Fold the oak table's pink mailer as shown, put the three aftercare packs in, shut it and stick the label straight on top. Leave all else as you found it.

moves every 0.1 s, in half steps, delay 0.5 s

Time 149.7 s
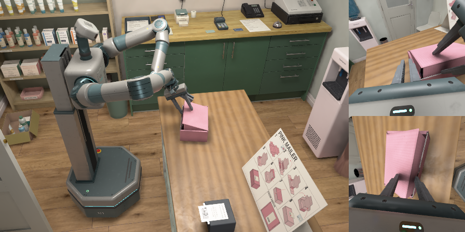C540 R510776593538593497408538507056e454684521 L520771622584551481478500403014e468687704

R493526500504500543500 L487468564506488546500e463462538
R493520500502500529500 L487468564506488546500e472476537
L486470559505490544500e482488531
R493506500500500507500 L488478544505492533500
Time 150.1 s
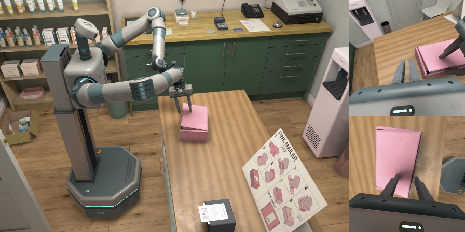C540 R508779593508600499401508507054e458688523 L517764633567573490485500401014e460674713

L490488525
hold
hold
hold
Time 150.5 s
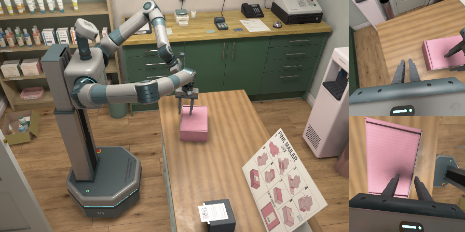C540 R508781593493600501400493507053e462694527 L516759643547588496492500400014e454668719

hold
hold
hold
L499500498
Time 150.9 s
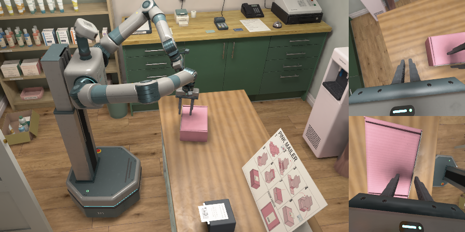C540 R508781593493600500400493507053e462694527 L515758646543590497493500400014e453668720

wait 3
L498498501
hold
R493500500499500503483 L497498509500500500514
R493464497 L487498546500496500500
R500424488499498498500e483464497 L477498589500492500500
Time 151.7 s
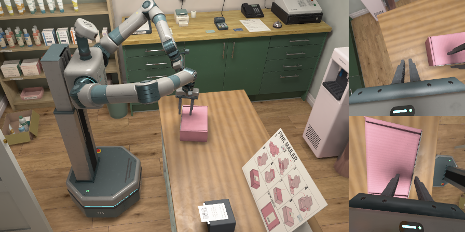C540 R508781593493600500400493507053e462694527 L515758645543590497493500400014e453668720

R517406460500492486500e466456470 L467498624500490500500
R536418427500484474500e452464441 L461496638500488500500
R548452395501480468500e446488418 L460498641500488500500
R558478376503480467500 L463500637500488500500e442532619
R562494369503482467500 L464500638500488500500e439550626
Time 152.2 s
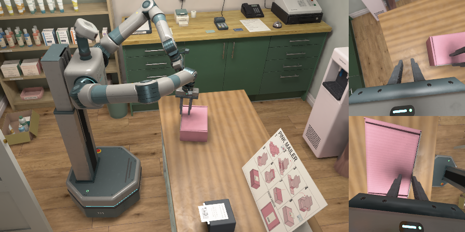C540 R508777592492600500401492507036e461692527 L514759651543590498495501400028e452668725

R563498370503482467500 L465500640501486502500e434554622
R562498371503482467500 L463500641501486502500e432564619
R560496372503482467500 L461498642501486502500e426570613
R562494371503482467500 L461498642501486502500e420568605
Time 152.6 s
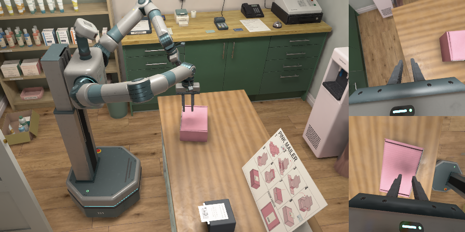C540 R515767579508600501400508497036e452687515 L508758673543590500501500400028e442670744

R562494371504482466500 L463500641500486500500e412564596
R563492373504482466500 L465500640502488499500e412572588
R560492372507482467500 L465500633502488499500e417580581
R560492372507480467500 L472500597
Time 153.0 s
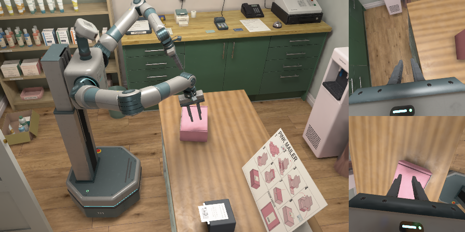C540 R525766558525597505404526488036e443693500 L503758696543590503508500400028e430680764

R560492372509480466500
R563490373509480466500
R558492376509482466500 L499498503
R542494411507488474500
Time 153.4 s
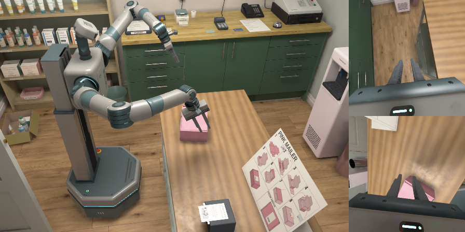C540 R536766537541590511412543479036e433700488 L497758718542590506515500401028e415692780

R520494451
hold
hold
hold
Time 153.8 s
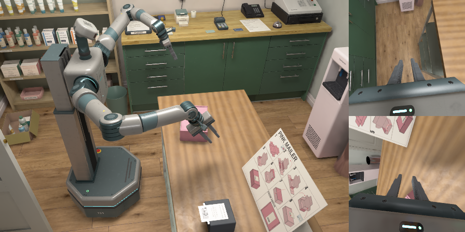C540 R546765517555581521424559472036e426710481 L495759725542590507517500401028e410696784

hold
hold
hold
L497498499
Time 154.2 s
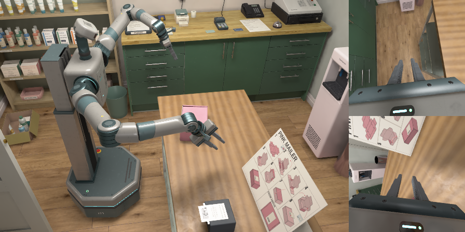C540 R549764511560576524429564471036e424713479 L495758725542590507517500401028e410696784

hold
hold
B501496496
B502485485
B504470470
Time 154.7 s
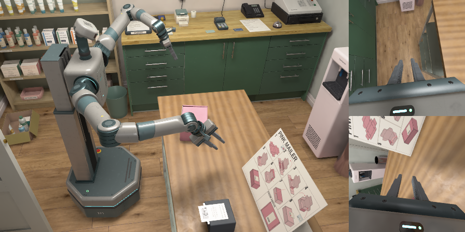C540 R549764511560576524429564471036e424713479 L495758725542590507517500401028e410696784

B506455457
B508445447
B508440443
B507443445
L495498508 B506451453
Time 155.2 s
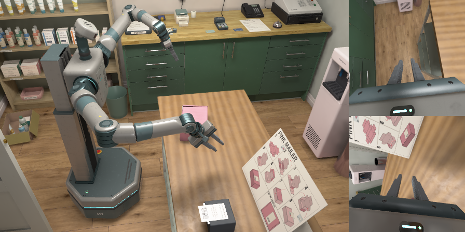C540 R543763494561577520428564475036e419713471 L501759711543590504511499401028e418696776

B504464464
B503480479
hold
hold
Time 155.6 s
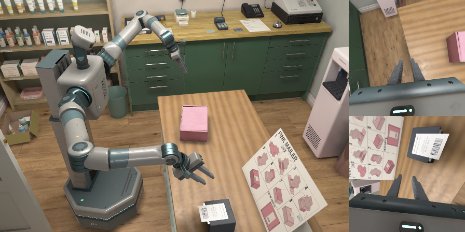C540 R521765439563576511425564488036e395713439 L515758659543590499496501400028e442696740

hold
L496496498500500500500
R493504490500500500500
L497496495
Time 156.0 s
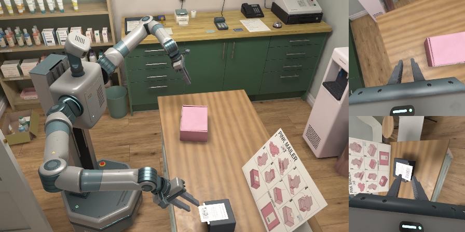C540 R511764423564576508424565491036e383713426 L516758644543590497491501400028e450696724

hold
hold
hold
hold
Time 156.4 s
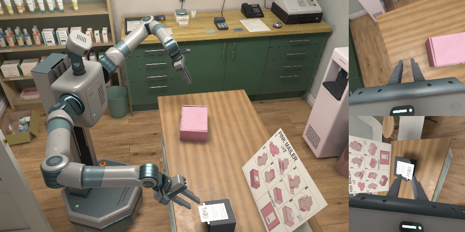C540 R512764425564576508424564491036e384713427 L517758645543590496491500400028e451696724

hold
hold
R510532505
R524562508500498500500
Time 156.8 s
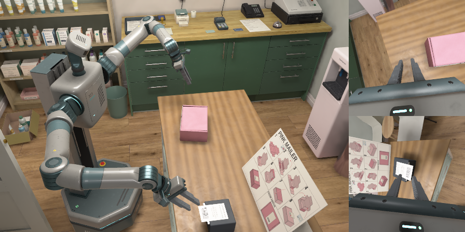C540 R512764424564577508424564491036e384713426 L517758645542590496491500400028e451696724

R537580509
R543572508
R540554507
R532538505
R519522504
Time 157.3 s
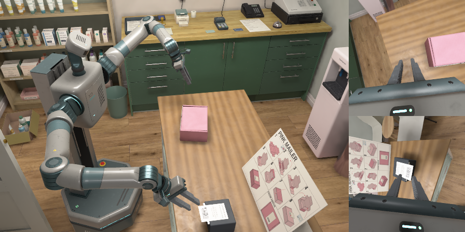C540 R513766425564577508424564491036e385714427 L517758645543590496491500400028e451696724

hold
hold
hold
hold
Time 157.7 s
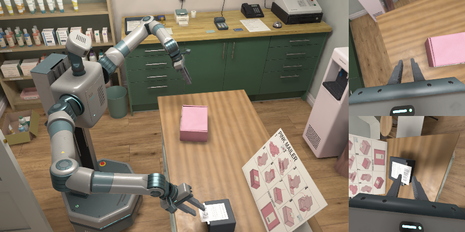C540 R520779426564577508424564490036e392719428 L517758645542590496491500400028e451696724

R497496502500500500464
hold
R499496503
hold
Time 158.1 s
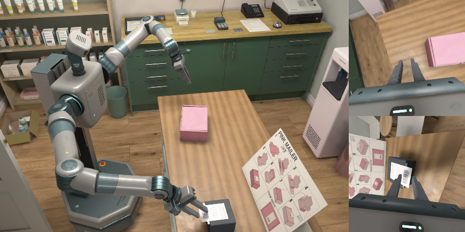C540 R522780426564577508424564490036e394719429 L517758645543590496491500400028e451696724

R504508502500500500500
hold
R498492501
R494464502
R491432508e492464503
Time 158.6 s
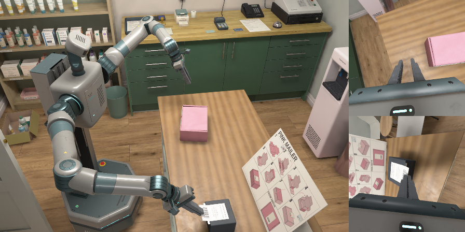C540 R521779426564576508424565490001e393719429 L516758645543590496491500400028e451696724

R485404521500502500500
R483396547501504497500
R491402570500504493500
R496438563
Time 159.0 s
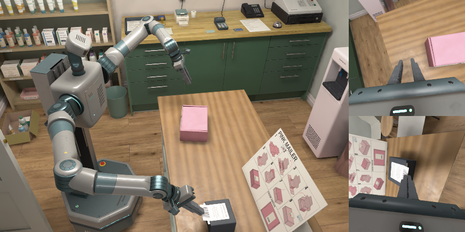C540 R521778426565576508425565490001e393719429 L517758645542590496491500400028e451696724

R497468540
hold
hold
hold
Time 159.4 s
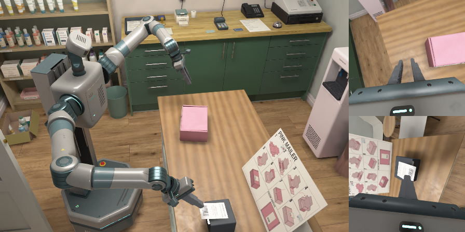C540 R520763431566575507426566492000e390711428 L517758645543590496491500400028e451696724

R487520487502500484534
R478542474503500467500
R468564461504502455500
R465566458506500451500
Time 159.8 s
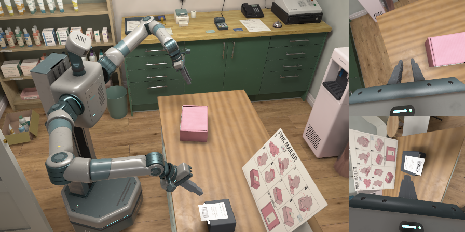C540 R519759436567574507426567492000e389709428 L517758645542590496491500400028e451696724

R475568461507500452500
R489568469506500458500
R514558481504500469500
R533544493
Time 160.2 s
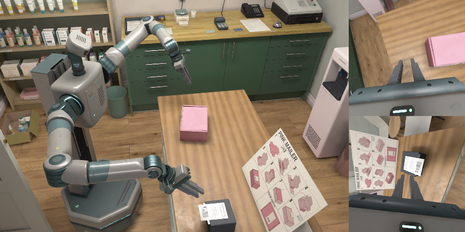C540 R517765433576565507436576493034e381716425 L517759645542590496491500400028e451696724

R542530502
R539522505
R525512505
hold
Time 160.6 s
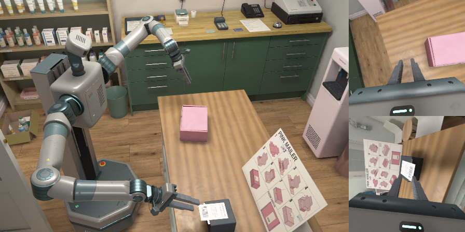C540 R515775428588546509454589495034e372727423 L517758645543590496491500400028e451696724

R503498501
hold
hold
hold
